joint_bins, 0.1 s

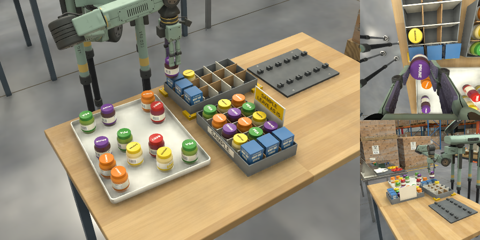R joints 23 112 -64 128 -57 96 2, 438 241 179, 0 -1 -100, 94 34 0, 46. Torso joints 604. Base. Camera 1828 131 1009, -77 7 -63, 13 99 -4

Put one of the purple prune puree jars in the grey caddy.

111 129 124 122 126 128 133 81 128 128 128 128
